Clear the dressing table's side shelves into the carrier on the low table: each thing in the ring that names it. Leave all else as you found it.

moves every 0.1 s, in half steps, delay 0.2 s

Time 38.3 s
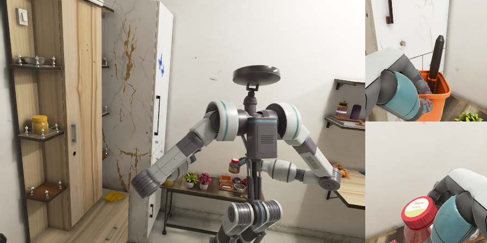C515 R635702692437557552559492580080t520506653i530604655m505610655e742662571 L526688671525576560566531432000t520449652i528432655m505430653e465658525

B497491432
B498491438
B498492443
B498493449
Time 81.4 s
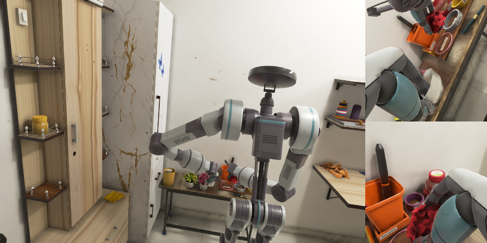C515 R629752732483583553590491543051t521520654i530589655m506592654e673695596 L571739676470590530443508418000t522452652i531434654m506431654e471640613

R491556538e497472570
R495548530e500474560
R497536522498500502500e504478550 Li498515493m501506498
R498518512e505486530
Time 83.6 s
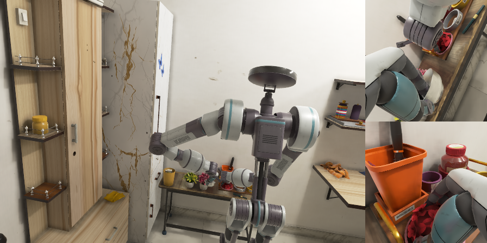C515 R623776742483583554591491541051t521520654i530589655m506592654e670684620 L570739676470590530443508418000t522453653i529435654m506432654e471640613

Re500500502
hold
hold
R500504500t500501500i500501500m499501501
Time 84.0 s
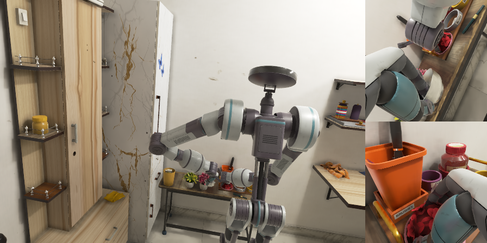C515 R624776742483583554591491541050t521520654i530589655m506592654e670683621 L570739676470590530443508418000t522453653i529435654m506432654e471640613

R500502500t500495500i500510501m499509501e506498506
Rt500488500i500518500m499517501e506498508
R502502500t500487500i500518500m500517501
Rt500486499i500512499m500516500
Rt499485499m500512500
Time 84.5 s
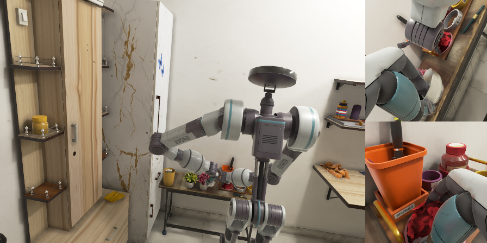C515 R624776742483583554591491541070t522515654i530606655m506604654e672683622 L570739676470590530443508418000t522453653i529435654m506432654e471640613

Rt499484499m500514500
R498496500t499481499m500515500
R498476500t499479498m499516500 Lt503483493i500513494
R498450500t499477498m499517500
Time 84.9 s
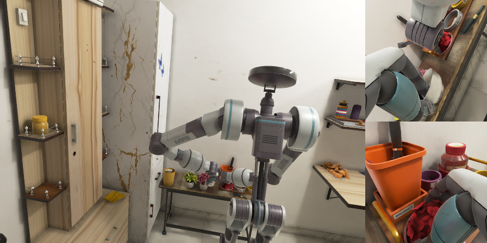C515 R624776742483583553591492541073t522515653i530611654m506605654e672683622 L570739676470590530443508418000t522453653i529435654m506432654e471640613

R500434500t500481498
R510430498500498498500t500503500m500495500e552502492 L504500502
R538438489500490500500t500510501m501491500e585504483 L522502511502500500500
R571454481500484504500t500511501e621502467 L547502524
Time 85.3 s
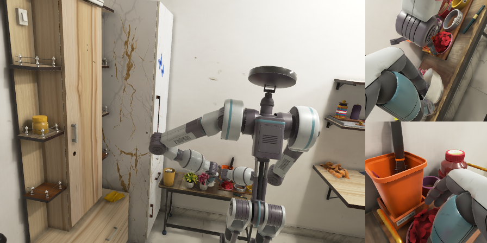C515 R624764742483583553591492542102t521494652i530611654m505619654e679684620 L571739676470590530443508418000t522453652i529435654m506432654e471640613

R603474474502478506500e646498454 L573504535504500498500
R615484472502474508500e654488450 L590504545506500498500
R621492467502472506500e654478446 L596506548506500498500
R621490469502472506500e648466448 L598502550506500498500
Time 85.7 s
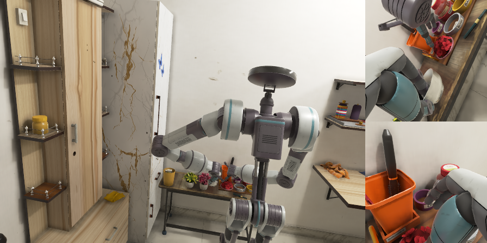C515 R638757738476582552586493551088t521504653i530611654m506612654e705683612 L581740681471590532443510418000t522453652i529435654m506432654e480650618

R621490467500472508500e640456451 L598504548506500498500
R621492467500472508500e632448451 L598506548506500498500
R623490469500472508500e624442453 L598506548508500498500
R623492469502472508500e614436458 L598504550
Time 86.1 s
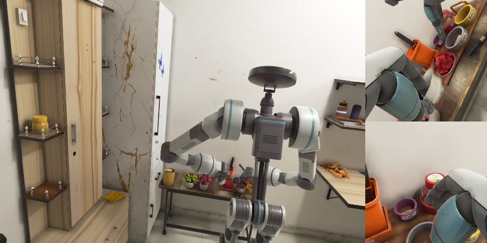C515 R663755731462580546573496568087t521504653i530611654m506612654e732676603 L603741692472589535443514419000t522453652i529435654m506432654e496662625

R621490469502472508500e607430460 L598506548506500498500
R621490469500472508500e597428464 L596502550508500498500
R619492470500472508500e587428471 L596508546508500498500
R619492472500474506500e575430475 L596506548506500498500
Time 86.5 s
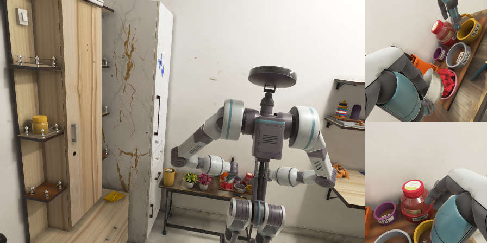C515 R683753725452578540561498579087t521505653i530611654m506612654e753663594 L620742702472588538444518419000t522453652i529435654m506432654e513671633

R607490476502476506500e561436482 L594510551506500498500
R591492479500480506500 L586516549506502498500
R569496483500484504500 L568532545
R550496488500488502500 L550544544
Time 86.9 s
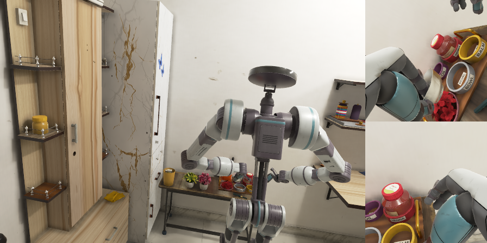C515 R706751719442575530545500589087t521505653i530611654m506612654e766651590 L641744713473586542444522420000t522453652i529435654m506432654e532676639

R526498493 L531554539502500498500e552508510
L519554533e540506508
L511544526
L509536518
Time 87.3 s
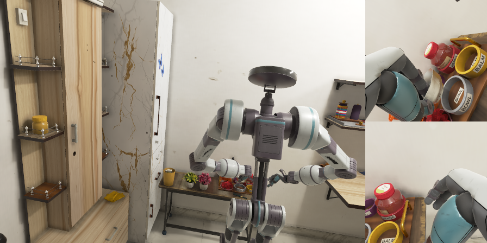C515 R713751717439575527541500591087t521505653i530611654m506612654e768647590 L649754721473586544444523420000t522453652i529435654m506432654e544678641

L504520510
hold
hold
hold
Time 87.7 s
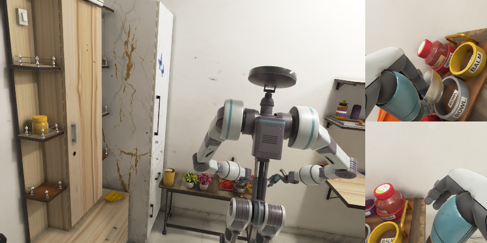C515 R713751717439575527541500591087t521505653i530611654m506612654e768647590 L650759723474586544444523420000t522453652i529435654m506432654e547679641

Lt503483495m500506497
L498506504
L498518512
L497528514
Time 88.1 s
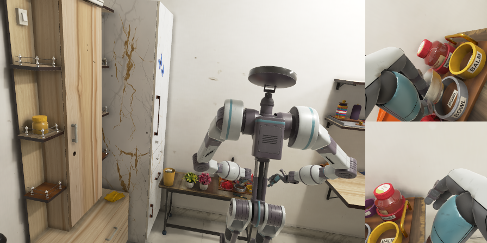C515 R713751717439575527541500591087t521505653i530611654m506612654e768647590 L650759723474586544444523421000t522453652i529435654m506432654e547679641

L496532512
L496534506
L500534502e516504497
L502532500e516504497
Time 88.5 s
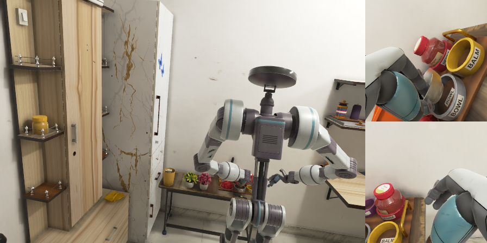C515 R713751717439575527541500591087t521505653i530611654m506612654e768647590 L649765726474586543444523420000t522453653i530435654m506432654e550680640

L502530500e514504497
L498524498
hold
L498510500
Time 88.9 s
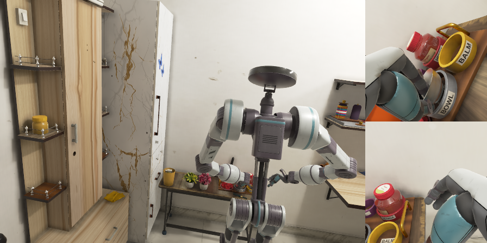C515 R713751717439575527541500591087t521505653i530611654m506612654e768647590 L650770726474586544444523421000t521452652i529434654m506431654e552681640

Lm500508496
hold
R498498502t500503500i500497500m500498500 Lt503488496i500510496m501506497
R488484502508506500500t500506500i500494500m500495500 L498504500t501496499i500503499m501502499
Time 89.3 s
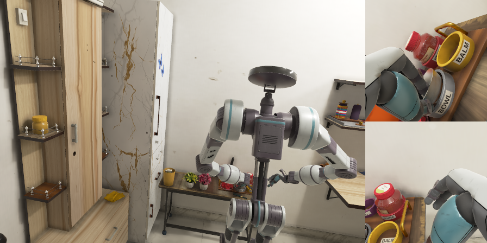C515 R713751717439575527541500591087t521505653i530611654m506612654e768647590 L650770726474586544444523421000t521452652i529434654m506431654e552681640

R476468503516512499500t500509500i500491500m500492500 L498500500t500501500i500499500m500499500
R464456499522518499500t500511500i500490500m500490500e465572417
R460442503528520499500t500511500i500489500m500489500e453580416 Lt500502500
R454438504530524499500t500509500i500495500m500490500e433592410 Li500500499m500500499
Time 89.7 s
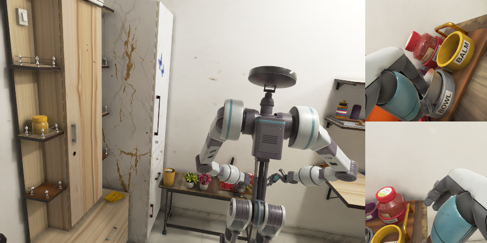C515 R710747718441573535545494589073t521512653i530604654m506605654e765655581 L650770726474586543444523421001t520452652i530432655m506429655e552681640

R452440502532526499500t500502500i500495500m500496500 L500500500t500503500i500498500m500497500
R452436504534526499500t500502500m500497500 Lt501509501i500491500m500493500
R452438502534526499500t500499500i500499500m499500500 Lt501513501i500488500m500491500
R452436502534528499500t501507500i500496500m500497500 L498484498t502514501i500491500m500494500
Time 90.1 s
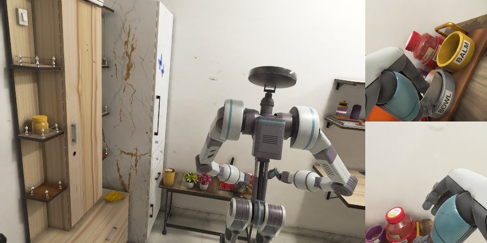C515 R701734719449565557558477578054t521521653i530595654m506595654e750673565 L650770726474586544444523421006t520455652i530430654m506427654e552681640

R452434502534528499500t500501500i500499500m500499500e334596438 L498462498t501505500
R452428496532530499500t500503500i500498500m500499500e336580448 L496444498t500499500
R452420488528532501500t500499500i500501500e348560456 L494440496500498496500t500497500
R455412470518532505500t500499500e382540456 L482438491500490490500
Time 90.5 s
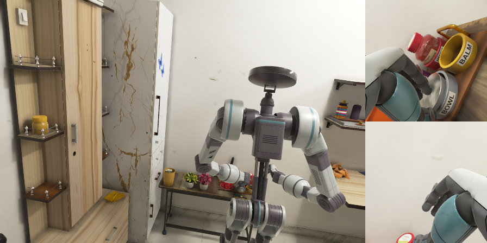C515 R692719720464549579571459557049t522524653i530592654m506593654e722690553 L649764726474586544444524421026t522467653i530420654m506419654e549680641

R464402453506532508500e420520457 L467434485499482482500
R482406435490528512500e470504457 L457436480499478476500
R495416426479520515500e509492462 L453436480499476472500
R507434424469512517500e537486469 L451442480499474472500
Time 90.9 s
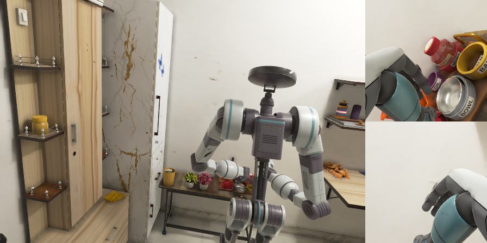C515 R686703714479543588582459540050t521523653i530593654m506593654e706695544 L645753723479588542452528416025t522465653i530420654m506419654e539679638

R513444427465508517500e547482480 L453442482499474472500
R515450429465506517500e548482488 L453442482499474472500
R515452431465504517500e542482496 L451442482499474472500
R514460435467504515500e534488503 L451444480499474472500
